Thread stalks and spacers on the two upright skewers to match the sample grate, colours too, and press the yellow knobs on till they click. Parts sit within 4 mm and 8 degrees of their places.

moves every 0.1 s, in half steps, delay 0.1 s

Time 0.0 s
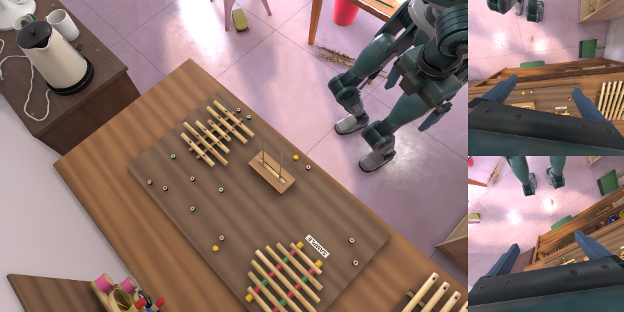C565 R560638428500600500540500408110e547597501 L577657347500600500540500408110e652597339

hold
R500494500 L500494500
R500480500e500482500 L500480500e500482500
R500464500e500464500 L500464500e500464500
R500454500e500454500 L500454500e500454500
R500454500e500456500 L500454500e500454500
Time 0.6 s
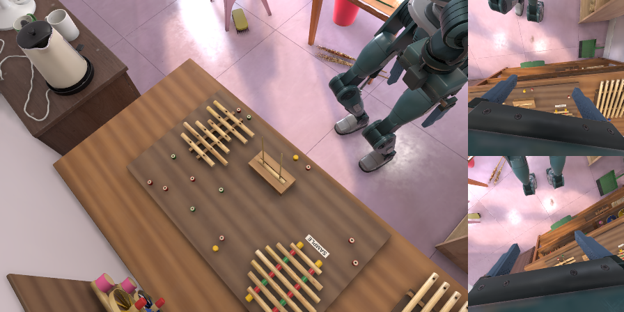C565 R560632428500600500540500408110e548593501 L577652347500600500540500408110e652593339

R500458500e500456500 L500458500e500456500
R500474500e498466500 L500472500e500466498
L500490500
hold
hold
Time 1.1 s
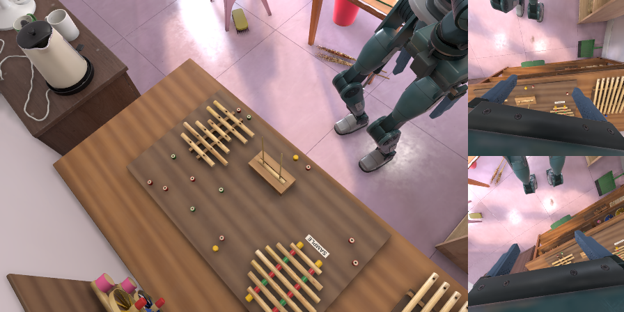C565 R560625428500600500540500408110e547584501 L577644347500600500540500408110e652584339

hold
hold
B502500501
B508501506
B519503513
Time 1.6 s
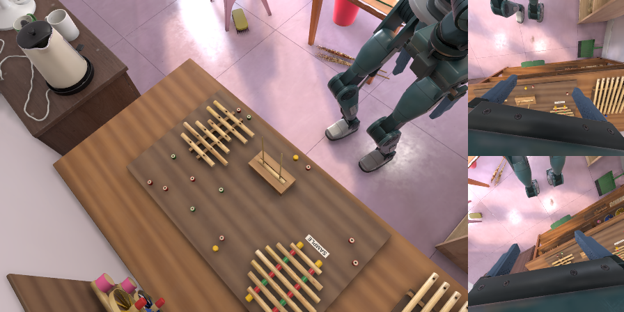C565 R560625427499600499540500408110e547584501 L577644346500600499540500408110e652584339

B532505520
B543507527
B551509533
B557511537
B562512541
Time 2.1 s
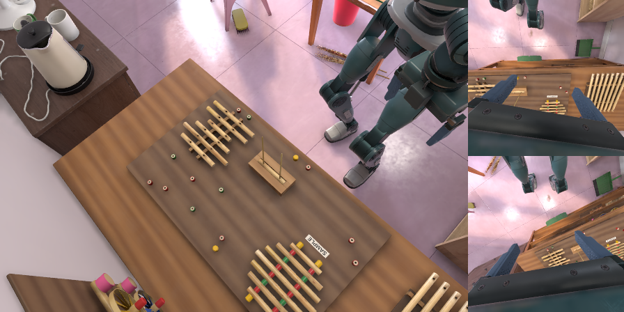C565 R546625408500600499549500413110e529584483 L570644329500600499548499412110e646584330

B565512542
B566512543
B563512541
B559511539
B554510536
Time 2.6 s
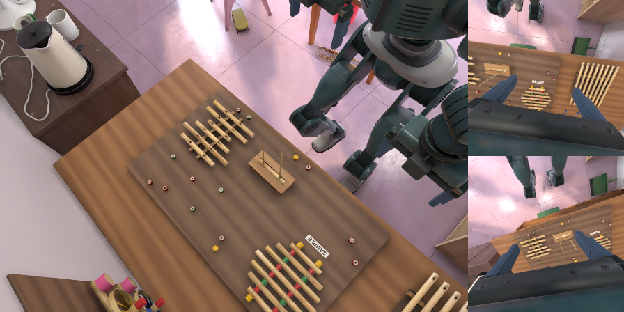C565 R526625373500600500562500421110e498584445 L563644299500600500561500421110e638584311

B546508530
B537506524
B526504517
B514502510
hold
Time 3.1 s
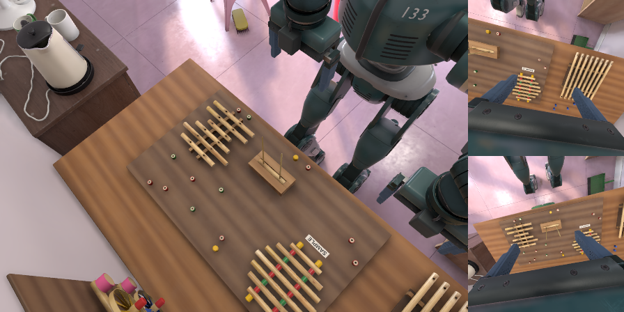C565 R518625350500600500569500427110e481584416 L561645280500600500568500427110e634584298

hold
hold
hold
hold
hold
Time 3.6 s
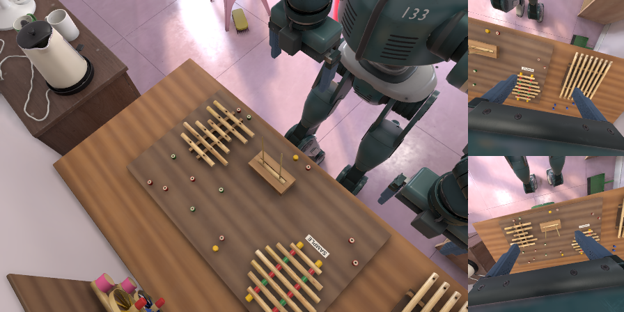C565 R518625350500600499569500427110e481584415 L561644280500600500569500427110e634584298

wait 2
L500500496498500500500
L501496490494500502500
L501494484488500503500
L502490478483500507500
L502486472479500506500
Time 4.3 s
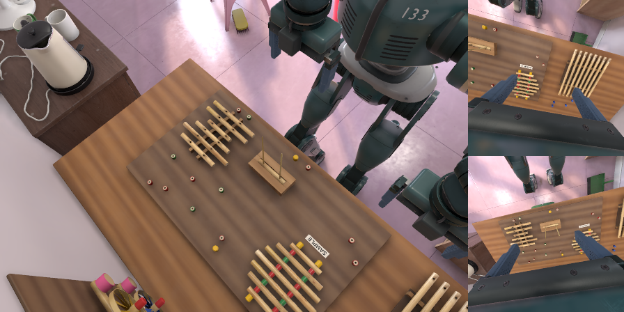C565 R518625350500600499569500428110e481584415 L561644278499600495569497427110e635584298

L503482466473500508500e517488515
L501476460467502509500e521486520
L501468456465504511500e526488522
L502460452461504515500e530492522
L502450450457506517500e534492525
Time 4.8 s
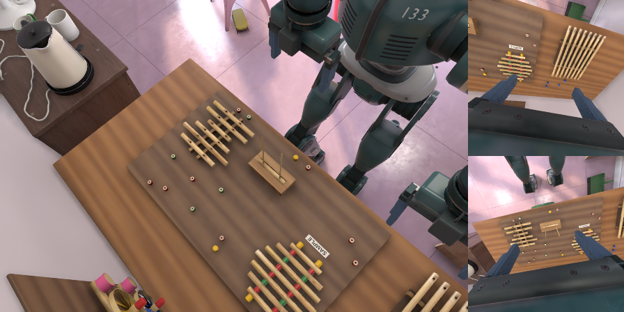C565 R518625350500600499569500427110e481584415 L562638269491595470568484429110e640581303

L500442454455508516500e534492527
L499432458450510518500e538494529
L497426464448514518500e542498531
L490426473448522520500e543500534
L481442486454530518500e544504532
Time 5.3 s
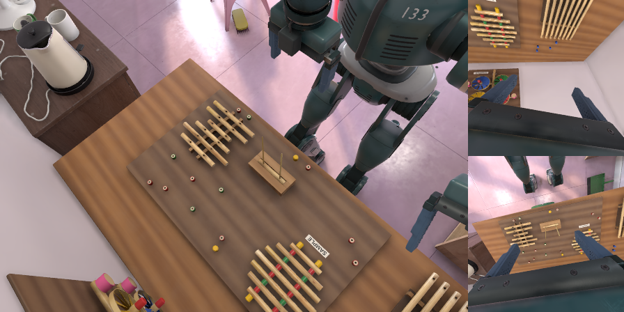C565 R518625350500600499569500427110e481584415 L562622257473570434567464435110e650580310

L474472502465538515500e538508523
L467506517477544512500e531512514
L463530531489548509500e525514508
L465540541493550509500e524516506
L470534550493552511500e526518506
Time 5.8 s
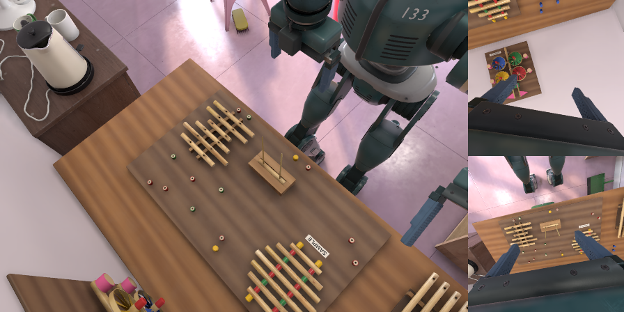C565 R518625350500600499569500428110e481584415 L555617258441545433547453426110e659582315

L473514556485556515500e530528502
L478480554470560522500e538544499
L486448547452560526500
L495426542436558527500
L501426542428552526500e534580479
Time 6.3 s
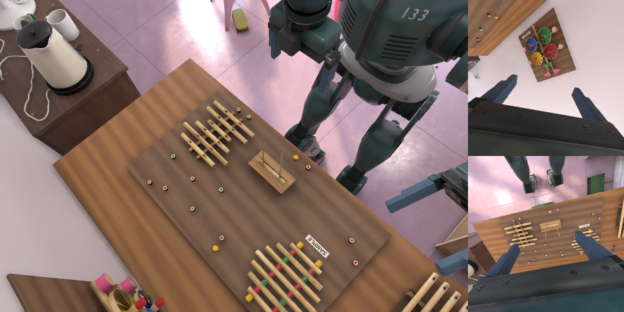C565 R518625350500600499569500427110e481584415 L548616271409522466514438423110e668592316

L504442546424548524500e526588470
L506462555422546522500e515588467
L505484559420544518500e499582464
L503502562421544514500e493576463
L501520562421544510500e481566460
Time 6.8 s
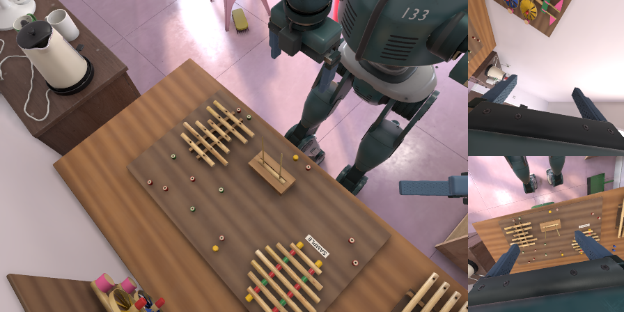C565 R518625350500600499569500427110e481584415 L549603284400493506506403478110e674614308

L497536558423542506500e473562458
L496548554423540504500e465552457
L492556548426538502500
L491564537428536500500
Re500500502 L490568527430534496500e453528462
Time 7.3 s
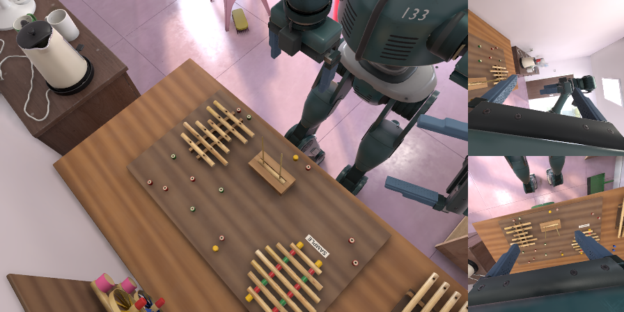C565 R518625350500600499569500427110e481584415 L548613299411508544515412545110e666629298

L489566517432534495500e451518462
L489562509434532493500e449510466
L488560497441528491500e450506470
L489554491443526489500e452498472
L491548485447522490500
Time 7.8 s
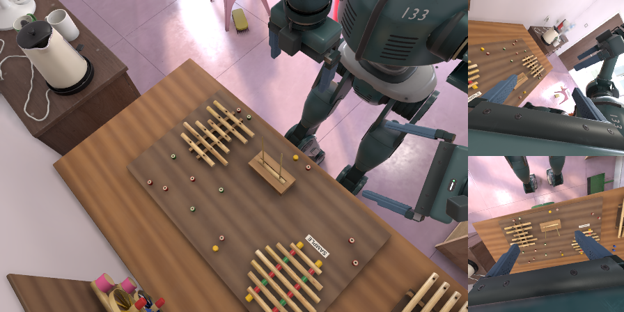C565 R518625350500600499569500428110e481584415 L545630303428544553531451582110e653634289

L491540481451520488500
L492532477457518489500e461490481
L494524477461514489500
L496520480467512491500
L496514480473510492500
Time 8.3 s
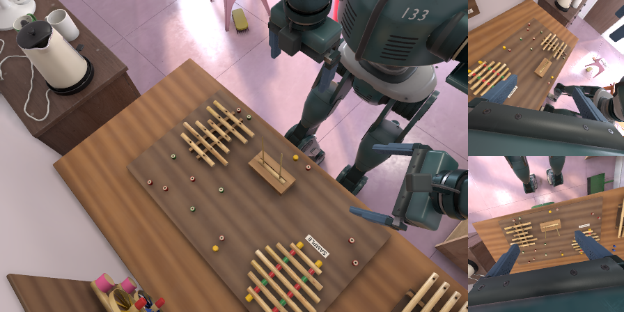C565 R518625350500600499569500428110e481584415 L543640299443572539543485589110e642632284

L497510482479508492500
L497506486482506495500
L499504492488504497500
Le496494500
L500500498498500500500
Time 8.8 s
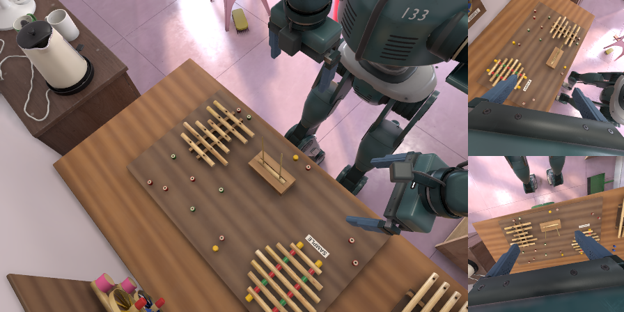C565 R518625350500600499569500428110e481584415 L542643294450582529549499587110e637630282

hold
L500502500
hold
hold
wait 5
R492510499502506498460
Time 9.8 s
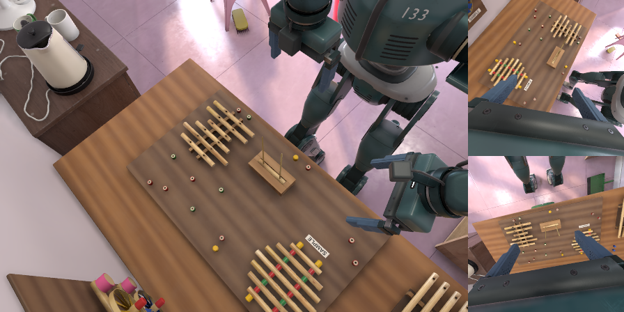C565 R518625350500600499569500427110e481584415 L542643294450582528549500587110e637630282

R482524497504512496460
R466540493505522492460
R455554490507530491460
R449562490507534489460
R447564490507534489460
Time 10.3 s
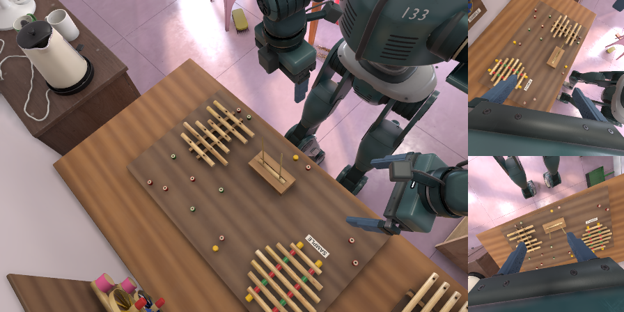C565 R510635349506600504555500416076e477588415 L542643294450582528549500587110e637630282

R442564491507534489460
R441564491505534488462e477536510
R437566491505534486500e477538512
R435566491503534486500
R433566491501534486500
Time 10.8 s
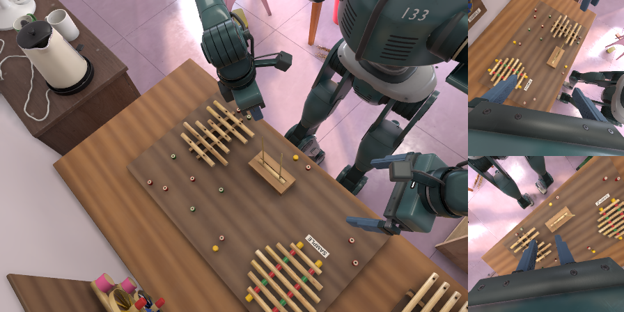C565 R494652346520598505526500403031e470599417 L542643294450582528549500587110e637630282

R430564492501534488500
R434560495501534488500
R440558493501534486500
R446554494499534486500
R450552492497534486500
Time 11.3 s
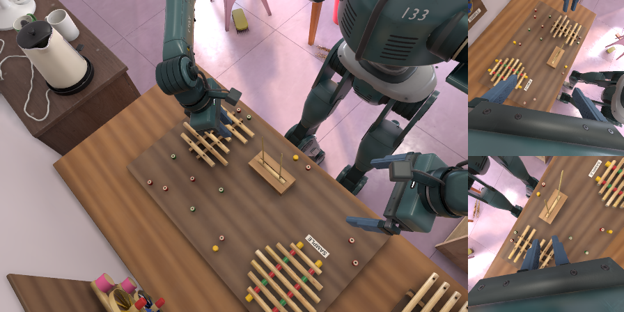C565 R477668344533594498494500400025e464611420 L542643294450582528549500587110e637630282

R456548493497532488500
R459546491497532488500e493528508
R461544491495534488500
R463544491495534488500
R463546491493534487500
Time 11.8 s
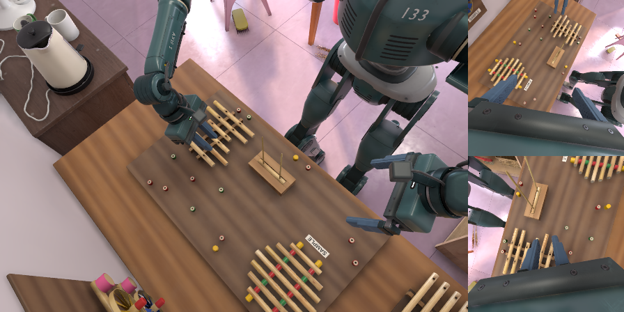C565 R465681341542589483464500407025e462621422 L542643294450582528549500587110e637630282

R465544489493534487500
R465542489493534487500
R465542489491534489500
R465544489491534489500
R465544489491534489500
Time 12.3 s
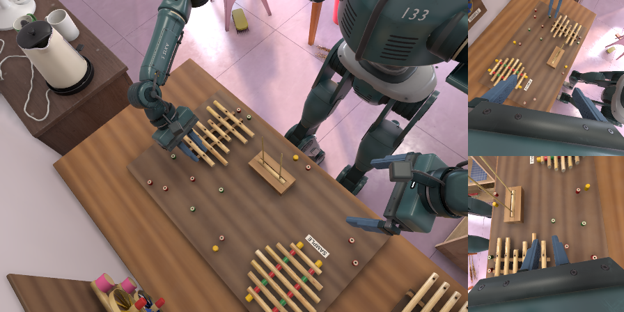C565 R456692338544582464437500423025e460630426 L542643294450582528549500587110e637630282

R465544489489534491500
R465546489489534493500
R467546487489534493500
R471546488489532493500
R479538488492522495500
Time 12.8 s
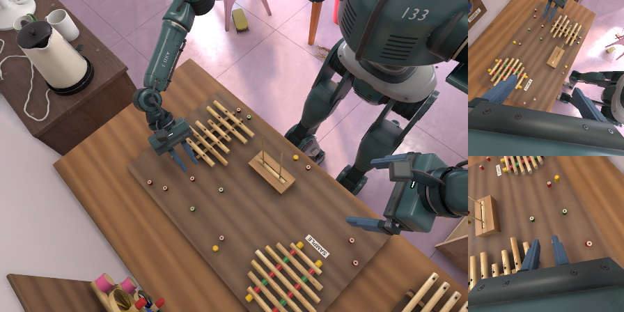C565 R446705335536574443416500446025e460640429 L542643294450582528549500587110e637630282

R489526493496512498500
hold
R500504498
hold
hold
hold
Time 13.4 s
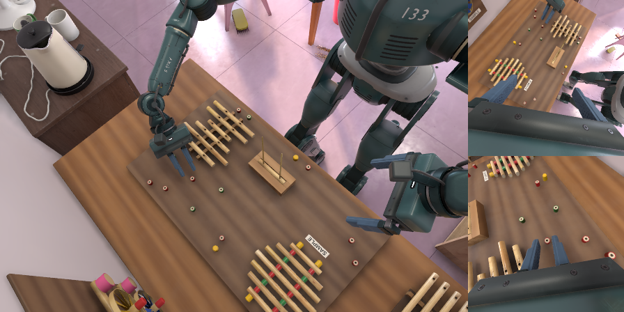C565 R444710333533572439412500453025e461645429 L542643294450582528549500587110e637630282

R504510494
R507522489498500502500
R507530485
R507530487
R505524490
R502514494
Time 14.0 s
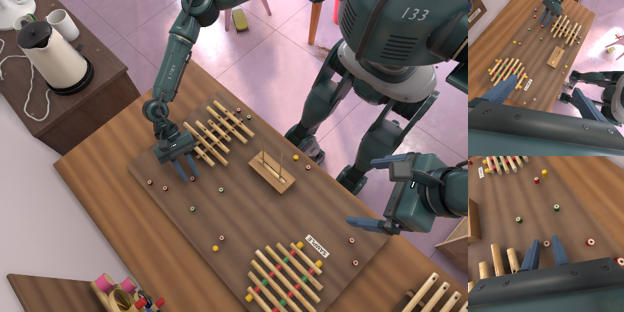C565 R446715331532571438412499453025e462648426 L542643294450582528549500587110e637630282

R502506498
hold
R500500500
hold
R500500500500500500475
R500500500e498494496
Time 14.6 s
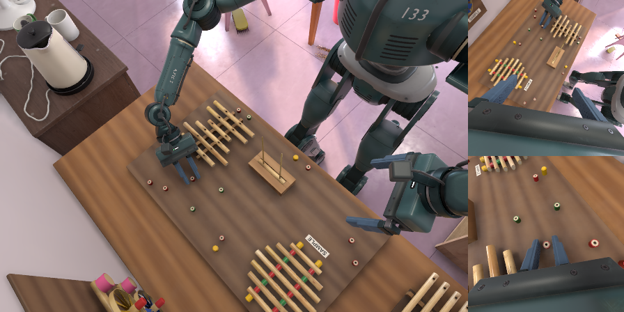C565 R446717330532571438412499453025e463650425 L542643294450582528549500587110e637630282

hold
hold
hold
R500498500
R500494502
R500486506
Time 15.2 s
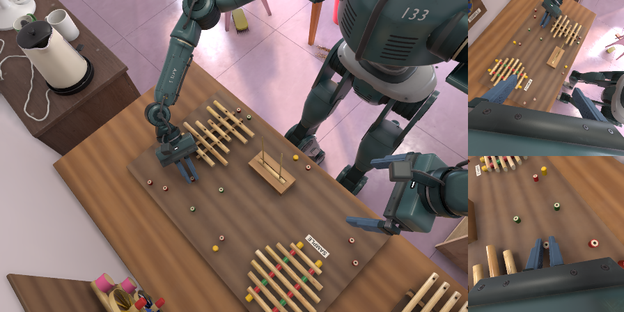C565 R446717330532571438412499453013e463649425 L542643294450582528549500587110e637630282

R501478508
R509454513
R523432520
R540420521
R559420521
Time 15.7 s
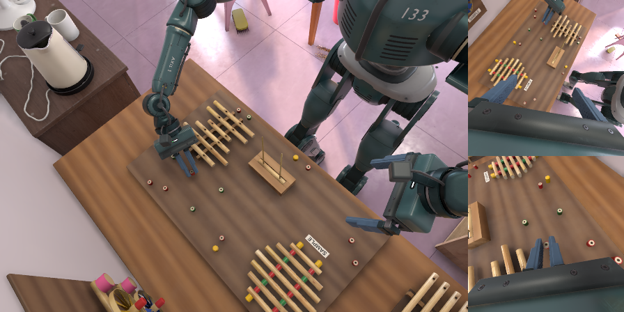C565 R448707333532571438412499453013e460642432 L542643294450582528549500587110e637630282

R571426518500498498500
R577432516e499446540 Le500500502
R581438514500500498500e502450530
R583438513498500498500e504452526
R583438513e506454523
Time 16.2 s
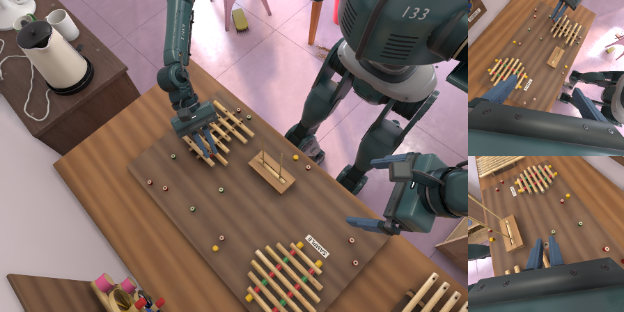C565 R466688338532572438412499453013e459627444 L542643294450582528549500587110e637630282

R579434510e509450517
R575434510 Le500492502
R571436510502500498500
R561446509
R552460506
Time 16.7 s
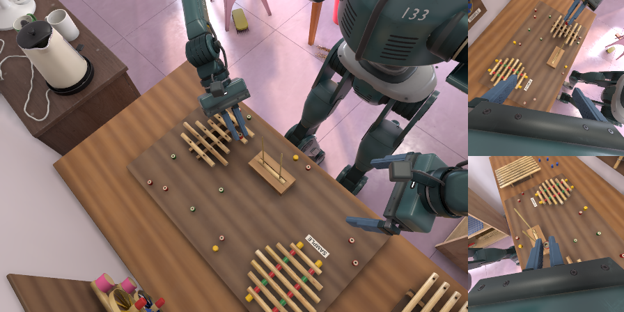C565 R487671341532571438412499453013e462614448 L542643294450582528549500587110e637629282

R536478503
R520492502
R510498501
hold
R500500500
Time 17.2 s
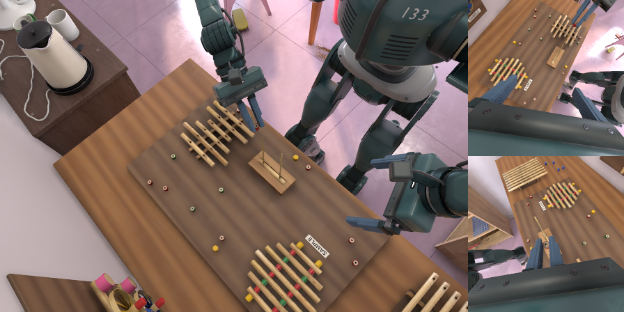C565 R496665342533571438412500453013e463609448 L542643294450582528549500587110e637629282

hold
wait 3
R505500492
R511500485
R514504479
R514508479
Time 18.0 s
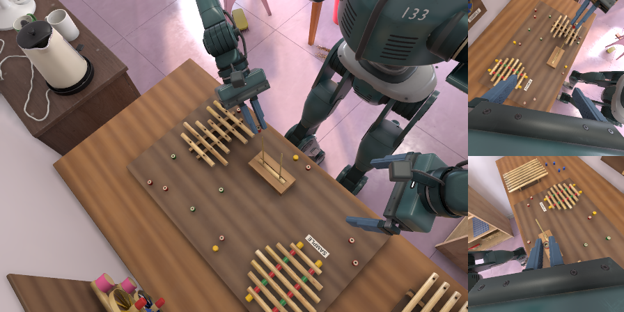C565 R498665340533571438412500453013e463608446 L542643294450582528549500587110e637629282

R509514487
R502518496
R500516500
R500512500
hold
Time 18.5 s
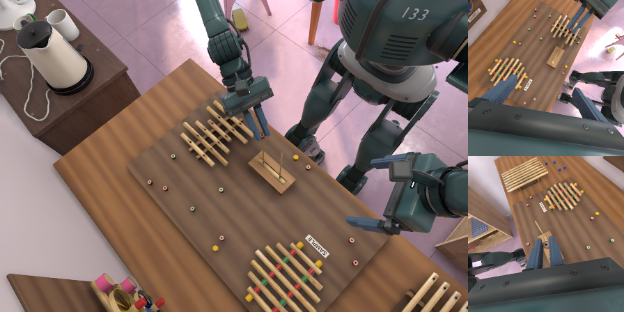C565 R499669338533571438412500453013e463608442 L542643294450582528549500587110e637629282

hold
hold
R500514500
R500532500
R500556500
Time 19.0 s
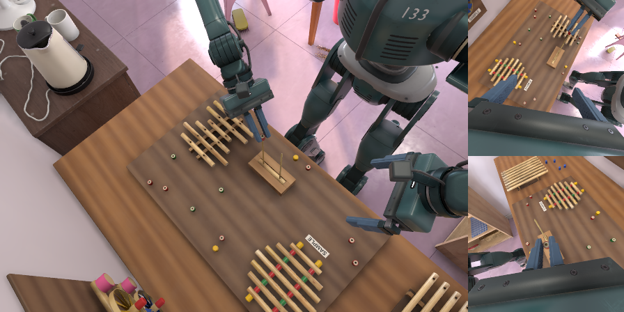C565 R499671338533571438412500453013e462609442 L542643294450582528549500587110e637629282

R500576500e494520477
R500588502e494524469
R498590502e494532469
R498588500e492552475
R500586500e491574485
